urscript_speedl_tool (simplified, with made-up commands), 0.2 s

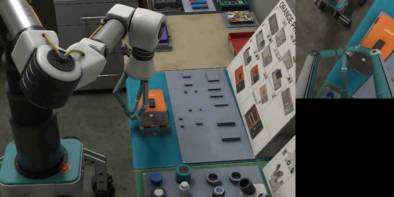R -52 916 1085, -17 98 -1, 98 17 9, 4, tips 0 -4 198, 11 3 199, -10 4 199. Base. Camera 958, 0 62 78, 100 0 0

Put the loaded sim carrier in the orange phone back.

speedl(in_tool([-0.005, 0.007, 0.013, 0.01, -0.03, -0.16]), a=5)
rq_move(255)
set_thumb([0.000, 0.000, 0.000])
set_index([0.000, 0.000, 0.000])
set_middle([0.000, 0.000, 0.000])
set_base([0.000, 0.000, 0.00])
